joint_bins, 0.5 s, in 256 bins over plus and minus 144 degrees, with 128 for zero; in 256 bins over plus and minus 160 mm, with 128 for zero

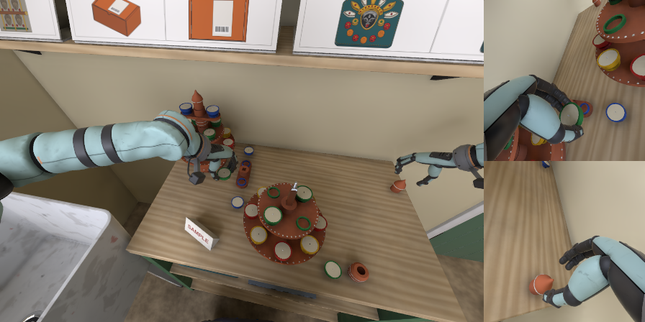R joints 70 88 -77 72 151 -53 -47, 562 -474 836, 0 0 -100, 77 64 0, 45, tips 12 10 105, 18 68 106, 3 68 105. L joints 82 60 -65 117 85 -67 51, 506 74 893, 1 0 -100, -69 73 0, 32, tips 13 -16 104, 18 -61 105, 3 -61 105. Torso joints 174. Base. Camera 193 4 1289, 67 5 -74, 6 -100 -1

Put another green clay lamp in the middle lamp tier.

128 128 128 128 128 128 128 144 128 128 128 128 128 128 128 128 128 139 117 126 130 131 119 144 55 128 128 128 128 128 128 128 128 128 128 128 128 128
